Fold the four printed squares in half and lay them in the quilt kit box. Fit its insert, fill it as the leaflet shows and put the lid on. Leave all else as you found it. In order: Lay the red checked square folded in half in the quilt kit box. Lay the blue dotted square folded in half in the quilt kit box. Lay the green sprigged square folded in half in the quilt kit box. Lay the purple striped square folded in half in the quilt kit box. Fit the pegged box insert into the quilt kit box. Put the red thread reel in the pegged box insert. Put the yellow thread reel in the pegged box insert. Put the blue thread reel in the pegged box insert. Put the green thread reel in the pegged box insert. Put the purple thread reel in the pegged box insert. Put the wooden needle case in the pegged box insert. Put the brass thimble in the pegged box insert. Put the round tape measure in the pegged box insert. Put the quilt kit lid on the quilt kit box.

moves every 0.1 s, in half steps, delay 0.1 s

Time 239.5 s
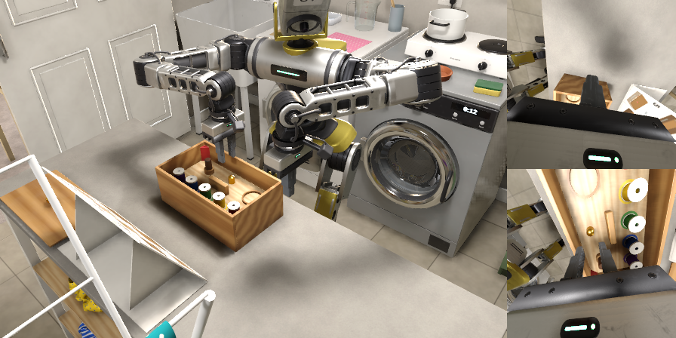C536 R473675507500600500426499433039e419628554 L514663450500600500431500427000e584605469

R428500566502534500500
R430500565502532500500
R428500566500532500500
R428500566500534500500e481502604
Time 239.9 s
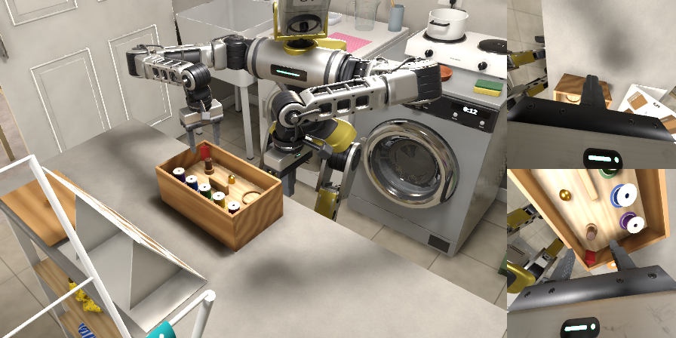C536 R456674521500600500411500454064e409630575 L514663450500600500431500427000e584605469

R428502566502534500500e490500601
R428502566502534500500
R430502565500532500500
R435502560500530502500
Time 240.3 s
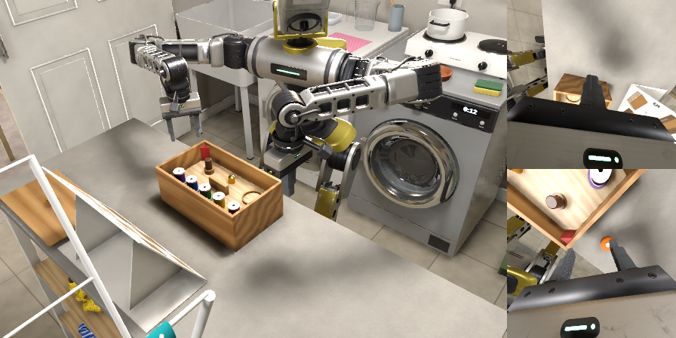C536 R440675536501600500402500478064e406631599 L514663450500600500431500427000e584604469

R443510552502526501500
R464534530502516500500
R486558510500506500500
R498568500
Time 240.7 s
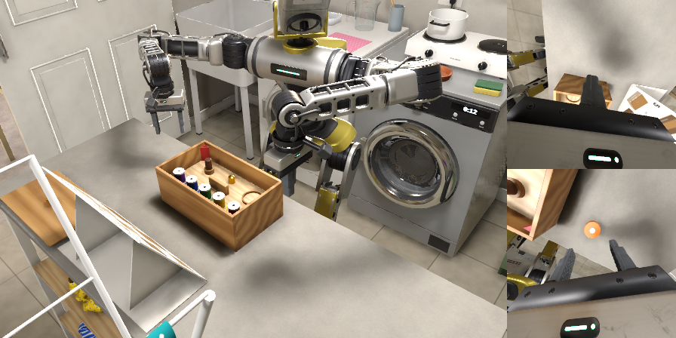C536 R428678546501600500400501497064e409633615 L514663450500600500431500427000e584604469

R502568500
R500568500
R500564500
R500550500
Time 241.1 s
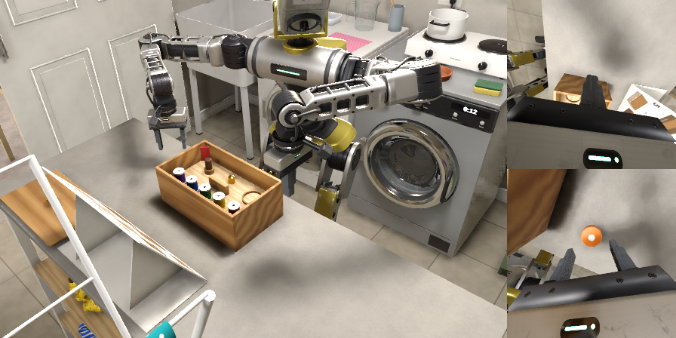C536 R428693546500600500400500497064e409636616 L514663450500600500431500427000e584604469

R500534500
R500518500
hold
hold
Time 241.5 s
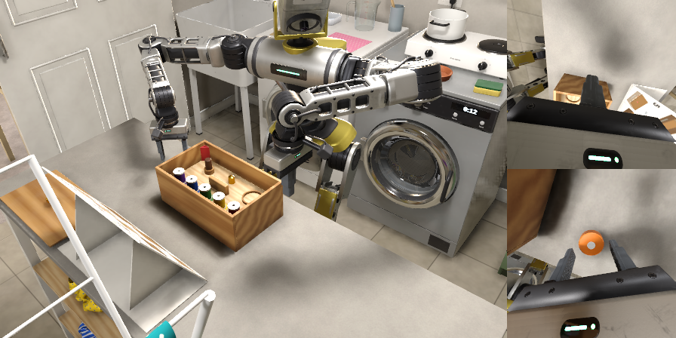C536 R428702547500600500400500497064e409638616 L514663450500600500431500427000e584604469

hold
R500508500
R500516500
R502520500
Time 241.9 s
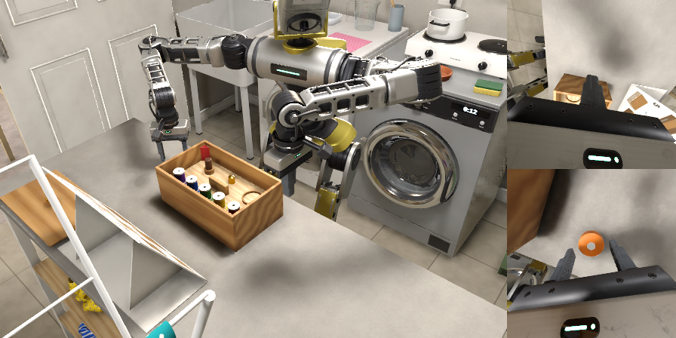C536 R428703547500600500400500497064e409638616 L514663450500600500431500427000e584604469

R502522500
R500520498
R500516500
R500510500
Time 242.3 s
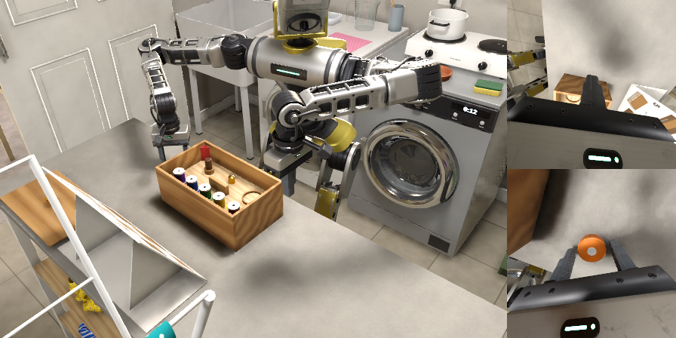C536 R428707546500600500400500497064e409639615 L514663450500600500431500427000e584604469

hold
hold
hold
R500500500500500500494
hold
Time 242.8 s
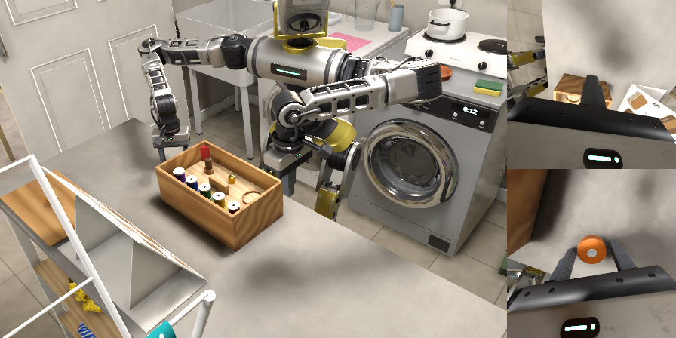C536 R428708546500600500400500497064e409640615 L514663450500600500431500427000e584604469

R500500500500500500494
hold
R500500500500500500494
hold
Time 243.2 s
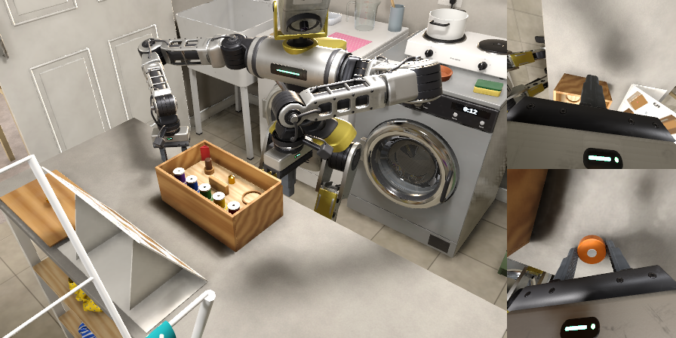C536 R428708546500600500400500497049e409640615 L514663450500600500431500427000e584604469

R500500500500500500494
hold
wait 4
R500484500
R500468500
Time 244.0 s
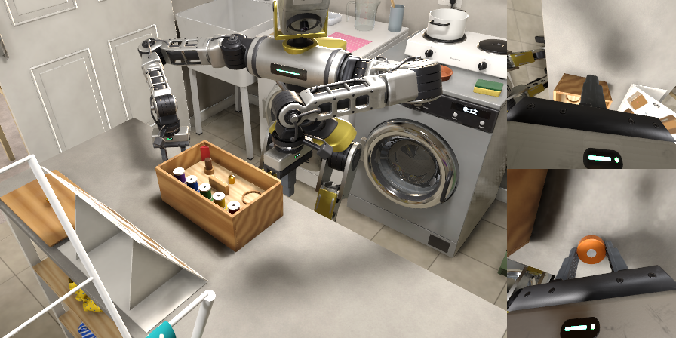C536 R428708546500600500400500497049e409640615 L514663450500600500431500427000e584604469

R500454500
R500444500
R500430500
R500420500
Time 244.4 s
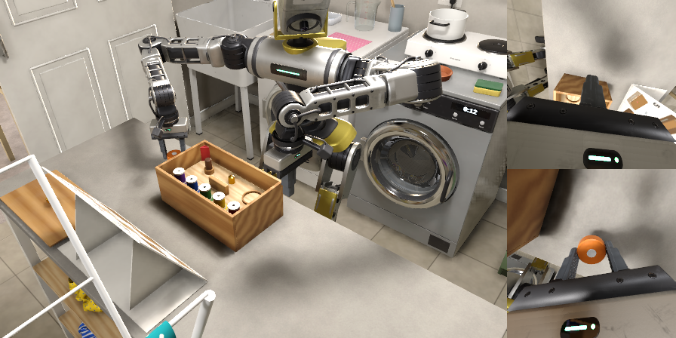C536 R428699546500600500400500497049e409638616 L514663450500600500431500427000e584604469

R500416500e499476496 Le500500502
R502418500
R508428492
R520442481
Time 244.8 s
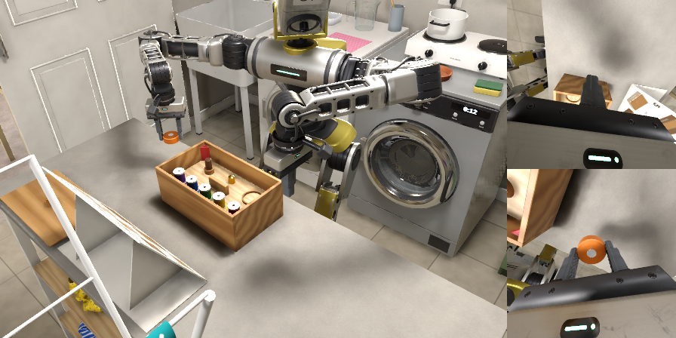C536 R428680546500600499400500497049e409633616 L514663450500600500431500427000e584604469

R541468459
R560490442
R566500436
R566500436e500490401
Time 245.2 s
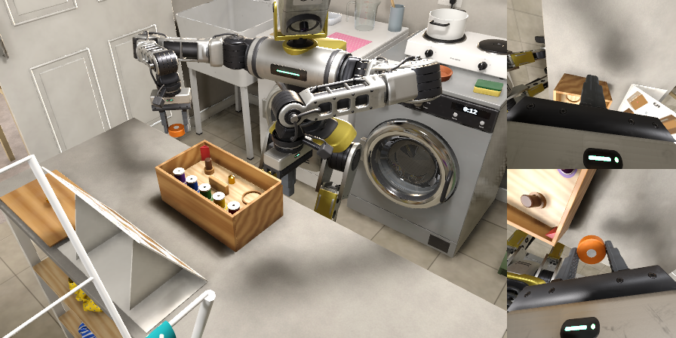C536 R437672538500600500400500497049e407631602 L514663450500600500431500427000e584604469

R566500434e507484403
R566500434
R566500436
R566500436
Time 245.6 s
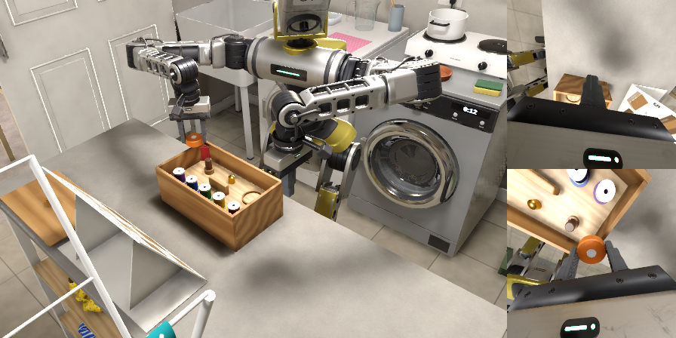C536 R452672524500600500400500497049e408628580 L514663450500600500431500427000e584604469

R568502435
R568500435
R566500436
R566500434
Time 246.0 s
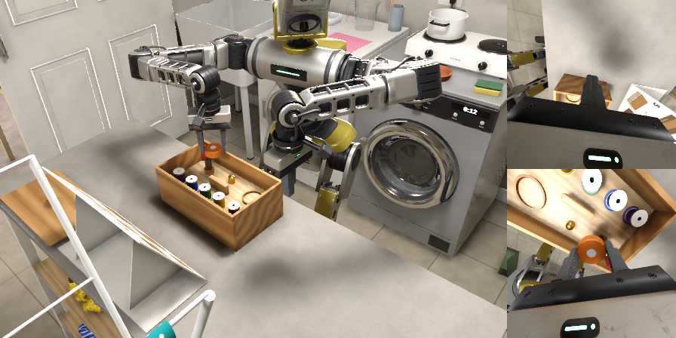C536 R467672509500600500400500497049e416627559 L514663450500600500431500427000e584604469

R566500434e556488428
R566500436
R563498439
R558502442
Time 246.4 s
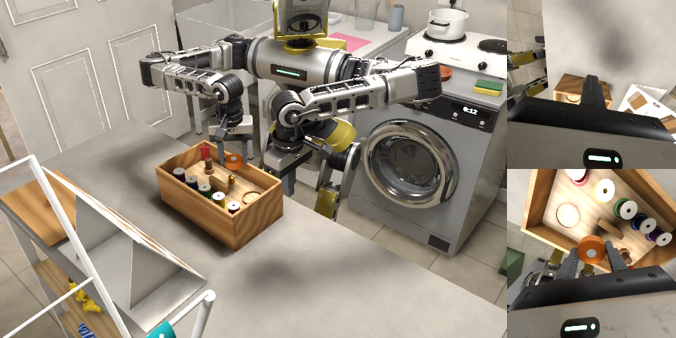C536 R482672495500600500400500497049e429625543 L514662450500600500431500427000e584604469

R543508456
R528516472
R513520486
R503522495
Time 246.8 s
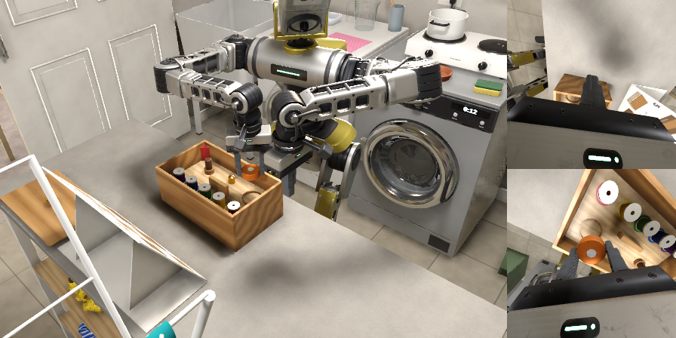C536 R492674485500600500400500497049e439626534 L514663450500600500431500427000e584604469

R500516500
hold
hold
hold
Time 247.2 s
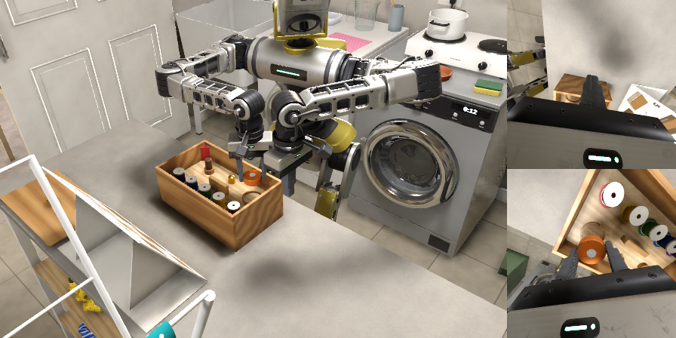C536 R492678485500600500400500497049e439628534 L514663450500600500431500427000e584604469

R498508499
R497520497
R497528497
R497528497
R498526499
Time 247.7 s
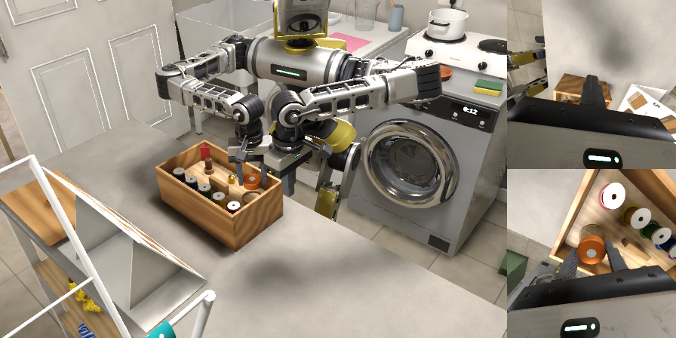C536 R492681484500600500400500497049e439630533 L514663450500600500431500427000e584604469

R500524498
R500522500
R500520500
R500518500
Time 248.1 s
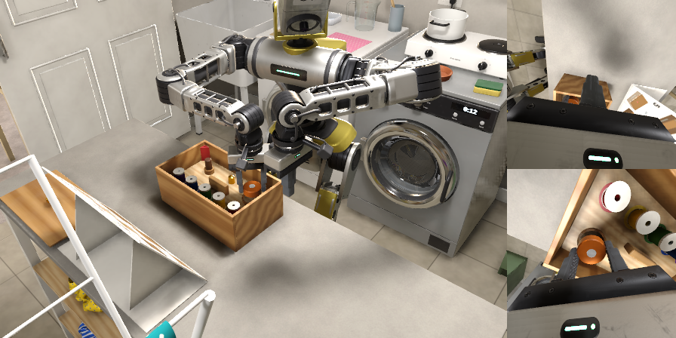C536 R492687484500600500400500497049e439633533 L514663450500600500431500427000e584604469

R500518500
hold
hold
hold
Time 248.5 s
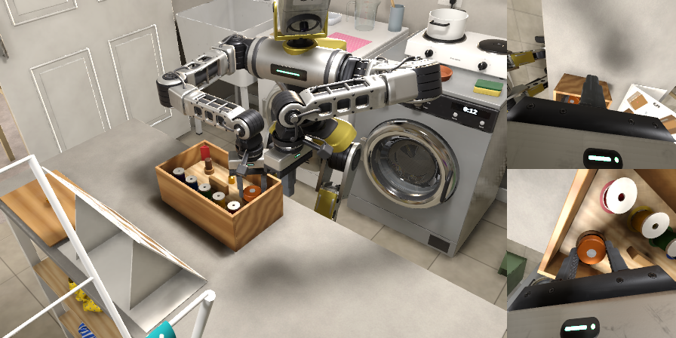C536 R492690484500600500400500497049e439635533 L514663450500600500431500427000e584604469

R500506500e501496498
R500510500
hold
R500502500
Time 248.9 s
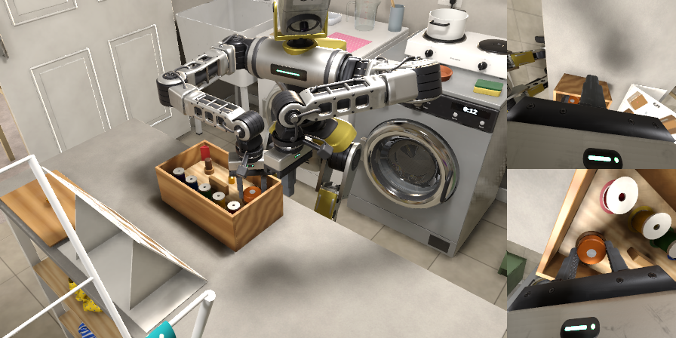C536 R492691484500600500400500497049e439634533 L514663450500600500431500427000e584604469

hold
hold
R500504500
R500508500
R500506500
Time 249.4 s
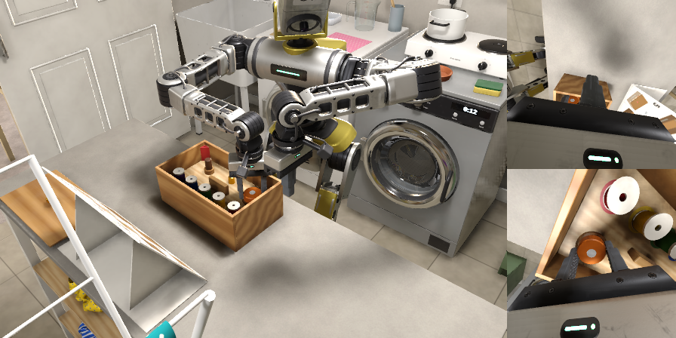C536 R492692484500600500400500497049e439635533 L514663450500600500431500427000e584604469

R500506500
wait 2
R500504500500500500510
R500502500500500500508
R500500500
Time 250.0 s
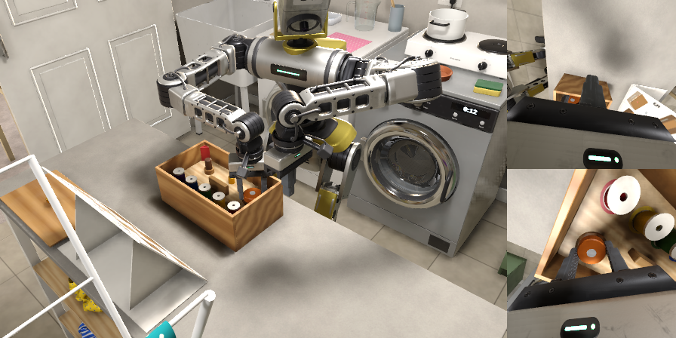C536 R492692484500600500400500497059e439635533 L514663450500600500431500427000e584604469

R500498500
hold
R500494500
R500486500
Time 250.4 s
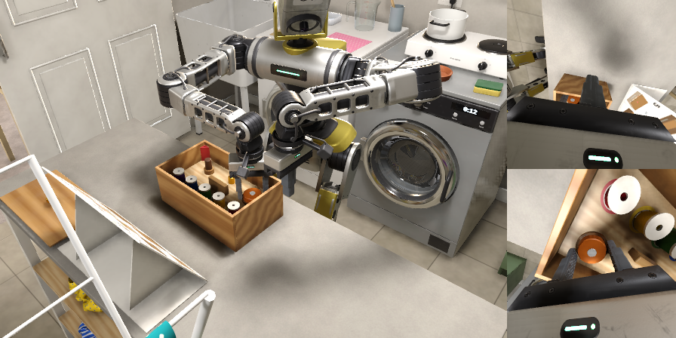C536 R492692484500600500400500497057e439635533 L514663450500600500431500427000e584604469

R500478500
R500468500
R500458500
R500446500
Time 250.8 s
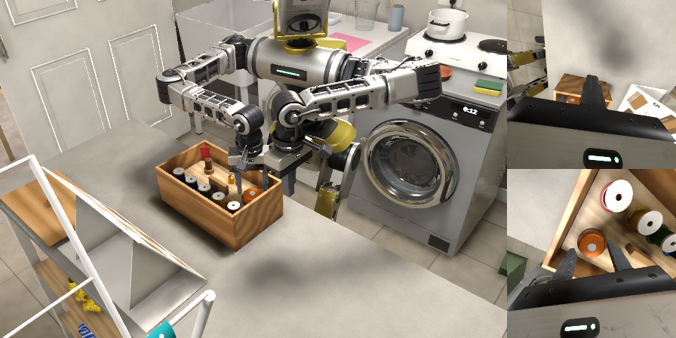C536 R492686484500600500400500497057e439633533 L514663450500600500431500427000e584604469

R500442500
R500462500
hold
hold
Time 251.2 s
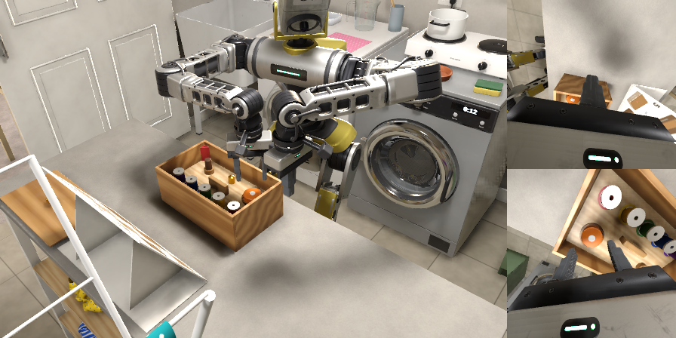C536 R492676484500600500400500497057e439628534 L514663450500600500431500427000e584604469

hold
R478484512498506500500
R457470525497510503500e462480530
R435474537495514503500e446482547
R423490546495518503500e435488562
